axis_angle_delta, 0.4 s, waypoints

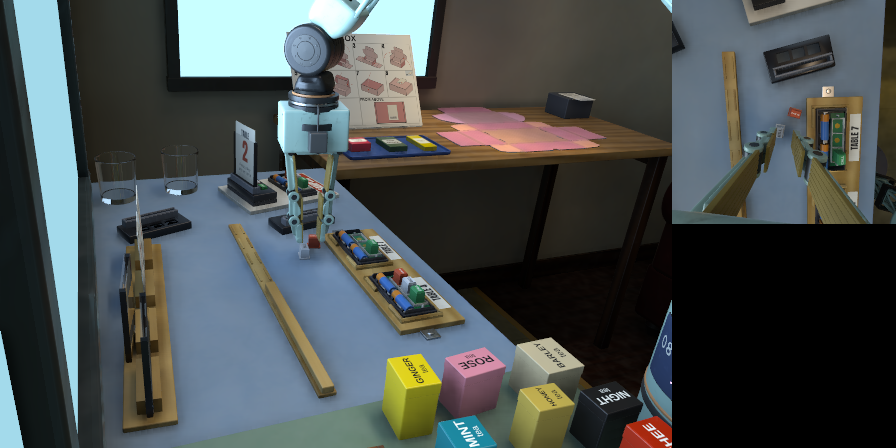R 742 -282 927, -2 1 -100, -99 -16 2, 31. Base. Camera 771 754 1402, -7 -91 -41, -100 5 7

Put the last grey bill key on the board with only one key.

position: 0.9 0.0 -0.5; rotation: -0.19 -0.92 -0.33 1.6
